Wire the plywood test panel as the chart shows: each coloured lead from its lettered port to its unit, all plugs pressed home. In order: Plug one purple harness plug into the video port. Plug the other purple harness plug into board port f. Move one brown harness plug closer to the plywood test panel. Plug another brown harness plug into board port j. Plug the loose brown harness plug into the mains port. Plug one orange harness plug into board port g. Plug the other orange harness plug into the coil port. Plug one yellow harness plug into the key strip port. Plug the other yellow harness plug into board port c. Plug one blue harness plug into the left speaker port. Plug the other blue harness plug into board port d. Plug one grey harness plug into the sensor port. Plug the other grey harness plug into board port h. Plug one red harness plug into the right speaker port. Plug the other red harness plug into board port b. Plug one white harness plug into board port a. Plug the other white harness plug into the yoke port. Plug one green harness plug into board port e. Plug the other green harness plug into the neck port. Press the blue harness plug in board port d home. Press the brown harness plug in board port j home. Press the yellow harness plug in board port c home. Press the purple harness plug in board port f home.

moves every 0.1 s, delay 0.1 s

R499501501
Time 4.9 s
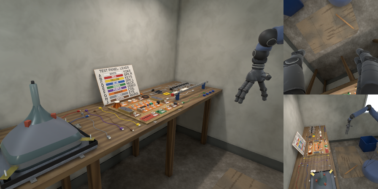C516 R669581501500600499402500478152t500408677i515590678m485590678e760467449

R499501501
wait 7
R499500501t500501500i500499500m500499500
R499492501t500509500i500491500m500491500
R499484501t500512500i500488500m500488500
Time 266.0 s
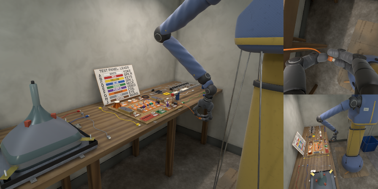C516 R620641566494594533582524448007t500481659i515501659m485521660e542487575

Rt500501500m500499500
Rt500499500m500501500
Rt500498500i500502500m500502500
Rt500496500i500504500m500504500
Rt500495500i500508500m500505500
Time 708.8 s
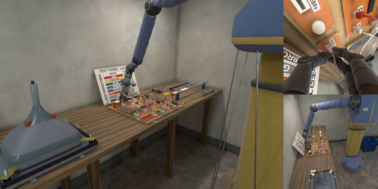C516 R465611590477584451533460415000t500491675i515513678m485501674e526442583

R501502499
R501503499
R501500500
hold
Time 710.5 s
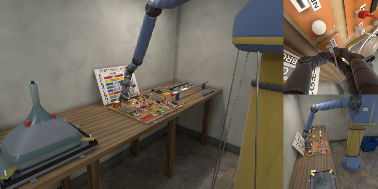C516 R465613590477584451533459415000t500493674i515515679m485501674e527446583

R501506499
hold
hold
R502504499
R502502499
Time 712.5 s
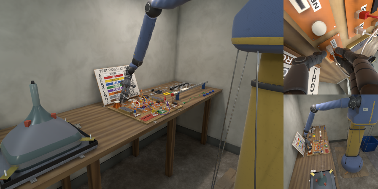C516 R466613590477584451533460415023t500476677i515522678m485522678e527445583

R504490505
R508486507m500502500
R511481511
R514478514m500501500
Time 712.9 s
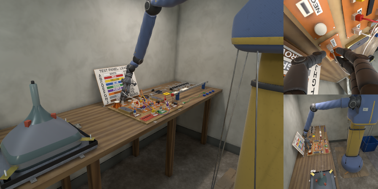C516 R467609593477584451533460414026t500475677i515524678m485524678e526441583

R515473515
R517471514
R517468512
R519467510
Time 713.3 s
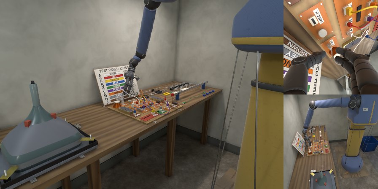C516 R474595599476584452533460414027t500474677i515524678m485524678e524429583

R521467507
R523467504
R524471501
R522476499
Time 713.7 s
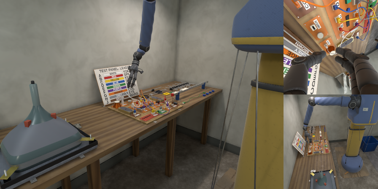C516 R483582602476584452532460414027t500474677i515524678m485524678e521417580

R517484499
R511490499
R506496498
hold
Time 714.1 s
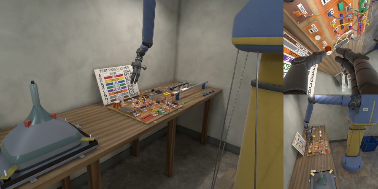C516 R488577601476584452533460414027t500474677i515524678m485524678e520412579

R501500500
hold
hold
Rt500490503i500509503m500509503
Rt500473506i500528505m500527505
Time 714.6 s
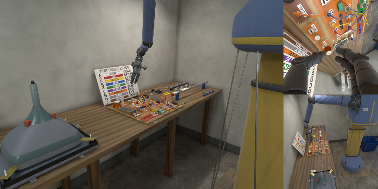C516 R488577601477584451533460415027t500474677i515524678m485524678e520413579

Rt500447503i500552503m500552503
Rt500446497i500554498m500554498
Rt500464494i500535495m500536495
Rt500482495i500519495m500519495
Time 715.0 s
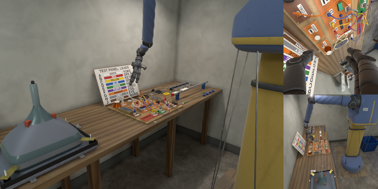C516 R488577601477584451533460415136t500419680i515578682m485578682e520413579

Rt500491497
hold
R502500499500501499500t500498499
R507500499500503498500t500501500
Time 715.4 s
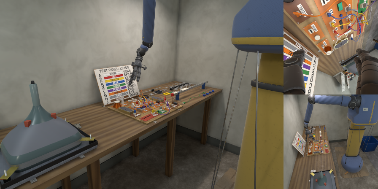C516 R488577601477584451533459415152t500407676i515590678m485590678e520412579

R515500500501506496500t500506501i500496500m500496500
R529500500501511492500t500513501i500489500m500489500
R540499499501517489500t500512500i500489500m500489500
R551499499502522486500t500510499i500490499m500490499
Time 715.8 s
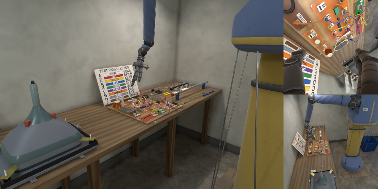C516 R496577601478586455518458411143t500416677i515582679m485582679e519408578

R559500500503525484500t500507499i500490499m500490499
R561500501503527484500t500506500i500489500m500490500
R562500501503528485500t500506500i500488500m500489500
R561500500503528486500t500507500i500488500m500488500
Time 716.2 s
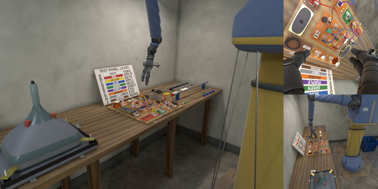C516 R520577602482592466476462411120t500426677i515569678m485569678e518402576

R561500500504528486500t500507500i500489500m500489500
R561501500504528487500t500508500i500488500m500488500
R561501500504528488500t500508500i500488500m500488500
R561504500505529489500t500509500i500488497m500488498
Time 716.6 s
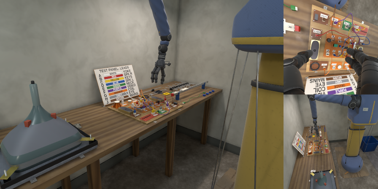C516 R545577602488597477435475428097t500435677i515554678m485555678e518402576

R560507500506529490500t500509500i500488491m500488492
R559512500506529491500t500509500i500487485m500488486
R558516500506529492500t500509500i500488486m500488485
R555521500507529493500t500511495i500490491m500489490
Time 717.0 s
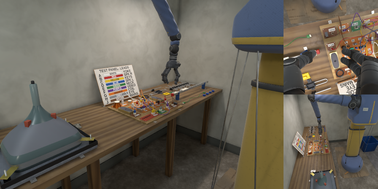C516 R570580603494599488409490461069t500446677i515537666m485538667e521409579

R552524500507526494500t500512489i500491496m500490495
R542527499506521495500t500512485i500498498m500498498
R533531499505515497500t500512486i500496499m500496499
R522537500503508498500t500510492
